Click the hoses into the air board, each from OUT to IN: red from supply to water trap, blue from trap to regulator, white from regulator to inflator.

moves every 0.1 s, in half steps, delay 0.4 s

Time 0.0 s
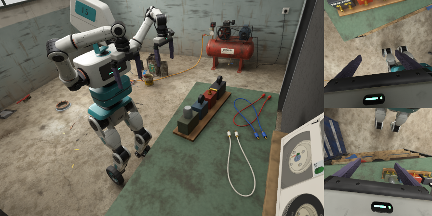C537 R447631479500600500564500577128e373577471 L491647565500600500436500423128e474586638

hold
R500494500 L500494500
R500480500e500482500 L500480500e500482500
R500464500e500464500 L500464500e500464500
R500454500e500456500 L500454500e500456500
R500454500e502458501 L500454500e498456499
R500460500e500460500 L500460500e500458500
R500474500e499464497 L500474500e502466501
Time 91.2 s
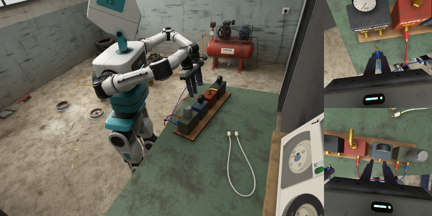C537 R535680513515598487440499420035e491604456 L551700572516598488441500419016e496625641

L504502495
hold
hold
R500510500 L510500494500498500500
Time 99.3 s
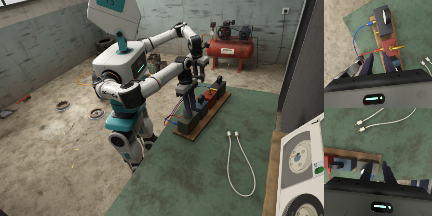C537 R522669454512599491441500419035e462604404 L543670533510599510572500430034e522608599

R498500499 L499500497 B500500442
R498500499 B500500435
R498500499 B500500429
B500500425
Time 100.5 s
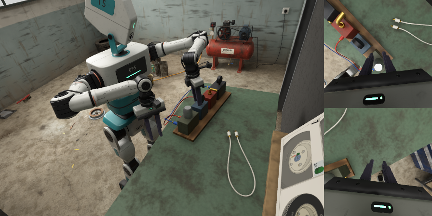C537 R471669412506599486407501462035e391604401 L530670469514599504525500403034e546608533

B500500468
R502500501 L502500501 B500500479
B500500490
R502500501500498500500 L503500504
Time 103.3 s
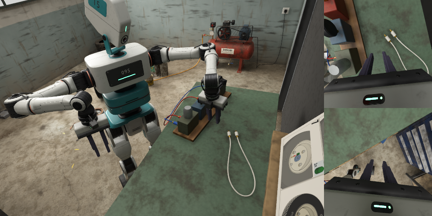C537 R417670396504600493412500453035e341611415 L553686453511598515581500442034e552617518

R467500491501490503500 L550532506501466498500
R471500491502492501500 L546538506501470498500
R475500492502494501500e487500509 L536540504501474498500
R477502493502494501500e489498508 L524542501499484497500
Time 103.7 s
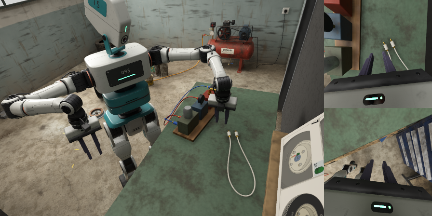C537 R409670393504600495417501444035e335614418 L564690455506598519594501466034e551620516

R481500493 L512540499498494499500
R488500497499498502500 L503524499500498500500
hold
L501500498
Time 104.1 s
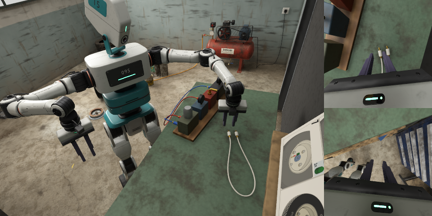C537 R403670391503600497420500440035e331614420 L573699456502598521599501487034e550625513

hold
hold
L497520496498502499500
L495542491
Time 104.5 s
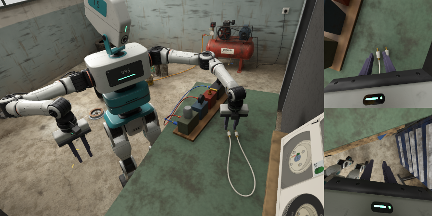C537 R401670391502600497421500438035e330614421 L574703456502598521599500489034e550626512

L496548494500502500500
L498544495
L499536497
L498526499
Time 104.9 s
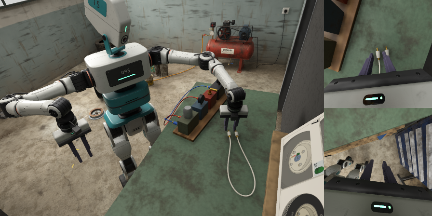C537 R401670391502600497421500438035e330614421 L573708455502598520599500488034e550628512

L500514500
hold
hold
hold
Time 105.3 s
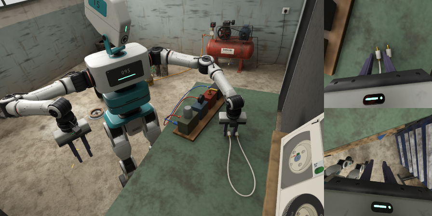C537 R401670391502600497421500438035e330614421 L573715454502598520599500488034e548632510

L500504500500502500466
Le500492500
hold
hold
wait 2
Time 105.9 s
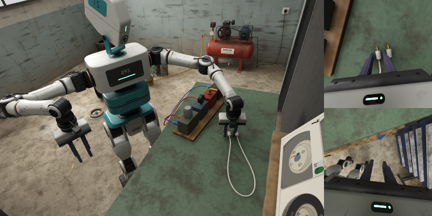C537 R401670391502600497421500438035e330614421 L573716454503598520599500487034e548631510

L495490496
L483468490
L463450476498508499500
L443444462498516499500
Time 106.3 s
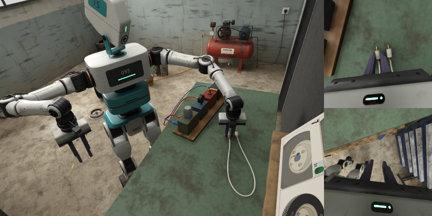C537 R401670391502600497421500438035e330614421 L573716454503598520599500487016e548631510

L431448454500524500500
L429458450502532501500
L429468453502536501500
L430472457500536500500
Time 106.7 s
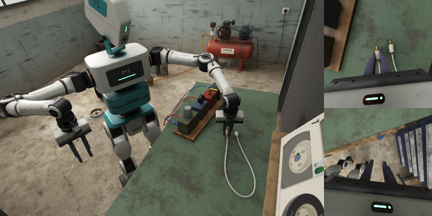C537 R401670391502600497421500438035e330614421 L565707449505598519598499481016e548627509

L424474459499536502500
L417474460499536502500
L410478461500534500500
L405480463500534500500
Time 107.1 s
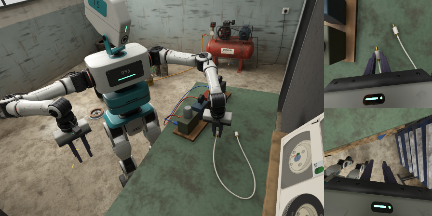C537 R401670391502600497421500438035e330614421 L549699439510598518590499456016e544623501

L401482466501534503500
L400484468501534503500
L398486471500532500500
L398488473500532500500
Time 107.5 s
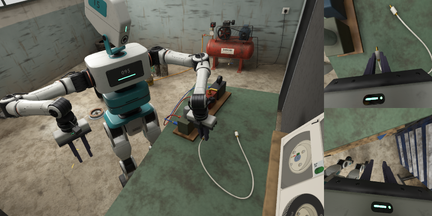C537 R401670391502600497421500438035e330614421 L530694430514598515575499434016e537620493

L399488476499532502500
L399486480499530502500
L396482490499528502500
L397478502500526500500
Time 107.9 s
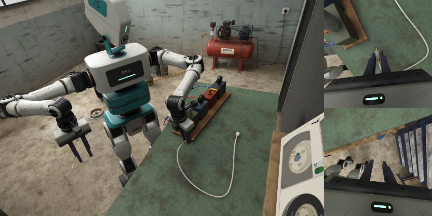C537 R401670391502600497421499438035e330614421 L508691424517598511556500417016e528619484

L402474515500524500500
L406470530499522502500
L413466547499520502500
L422462560500518500500
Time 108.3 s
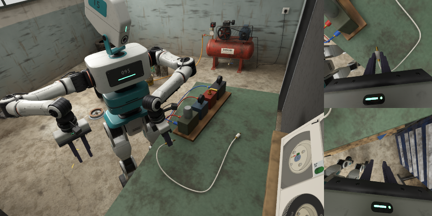C537 R401670391502600497421500438035e330614421 L485687421519598507537500407016e517616477

L431460569502516501500e485466499
L439460577502516501500
L445462578502516501500
L451464574502514501500e483452507
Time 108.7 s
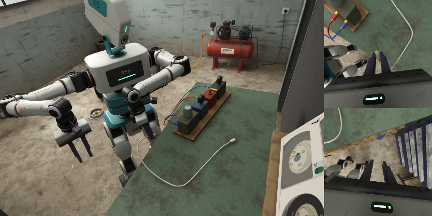C537 R401670391502600497421500438035e330614421 L466679431520598503522498402016e512612475

L458468564502510501500e480450508
L466474552502506501500
L479484534502504501500
L491494514
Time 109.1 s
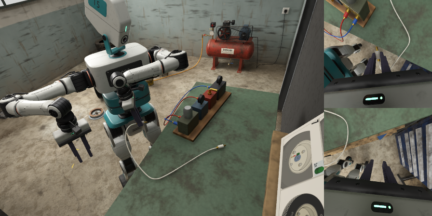C537 R401670391502600497421500438035e330614421 L453671447520598500510498400016e509603476

L496498503502500501500
L500500500
hold
B500500503
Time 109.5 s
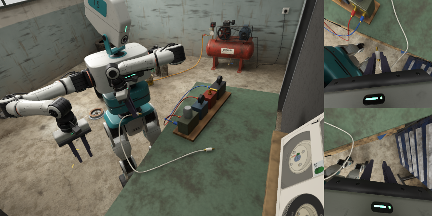C537 R401670391502600497421500438035e330614421 L448667455520598500506499400016e507598477

B500500511
B500500522
B500500534
R503500499 B500500545
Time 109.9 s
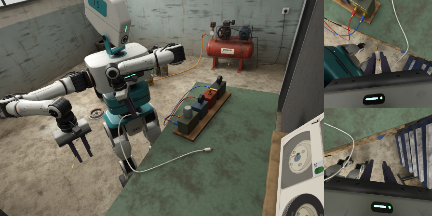C537 R401670391502600497421500438035e331614420 L449667455520598501507500400016e507598477

B500500555
R502500501 L502500501 B500500562
R502500501 B500500568
B500500573
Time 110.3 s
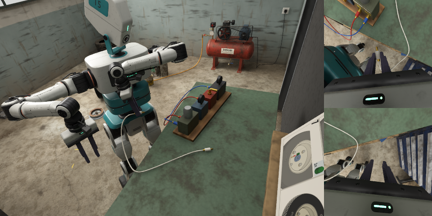C537 R414670389503600497428500431035e341614412 L455667458520598503516500401016e511598486

B500500576
B500500577
B500500576
B500500573
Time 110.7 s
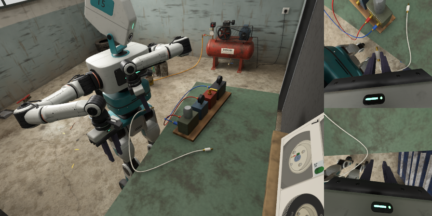C537 R442670391503600498443500417035e366614398 L468667467519598507536499407016e517599505

B500500567
B500500561
B500500553
B500500544
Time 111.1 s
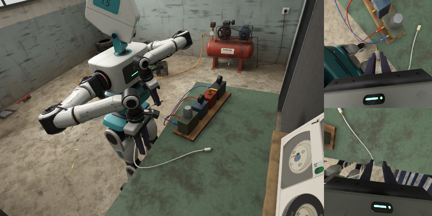C537 R473670400503600498464500407035e397614389 L480667480517598511557499418016e519599528

R498500499 B500500533
B500500521
B500500509
R498500499 L499498497
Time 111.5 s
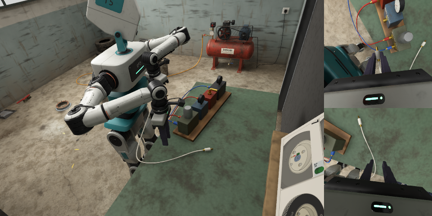C537 R493670410504600499480499402035e420614387 L487667490515598513570499428016e517599544

hold
hold
R500500500
R500500500502500501500
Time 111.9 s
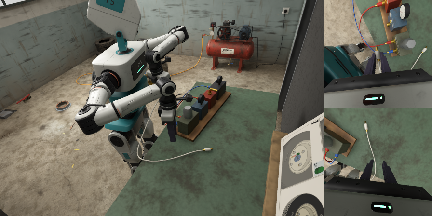C537 R497670413504600499484499401035e425614387 L488667492514598514572499431016e516598548

hold
hold
R520516510499496497500
R541532520498494495500
R558546528499490493500
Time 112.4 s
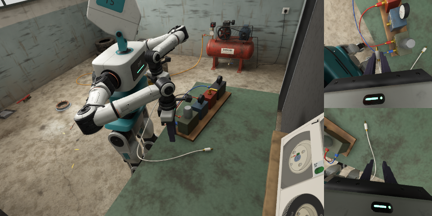C537 R497670413504600500484500401035e425614387 L488667492514598514572499431016e516598548

R566554534500486491500
R571556536499482488500
R576556536500480487500
R574558535501482485500
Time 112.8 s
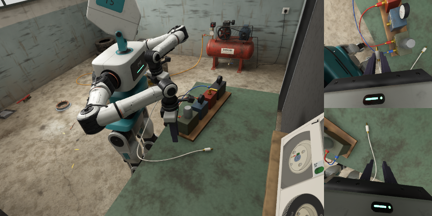C537 R503674415506600499487500401035e431615388 L488667492514598514572499431016e516598548

R569558533500484487500
R556558527501486489500
R544554519500490491500e530518512
R531546510501494494500e522510510
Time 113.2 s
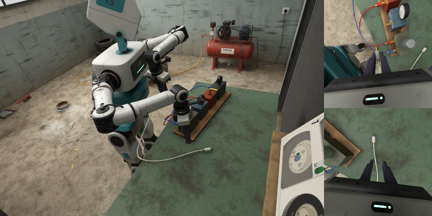C537 R518687423513599500500500400035e443619391 L488667492514598514572499431016e516598548

R521536503e514510507
R511522501e507510503
Re502502501
hold
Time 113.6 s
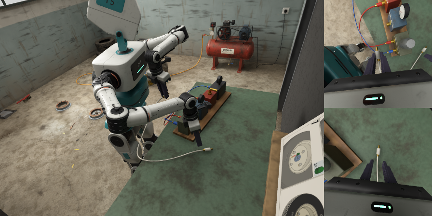C537 R530699428520598502509500400035e450622394 L488667492514598514572499431016e516599548

hold
R514518502
R531536504
R533546505498500499500
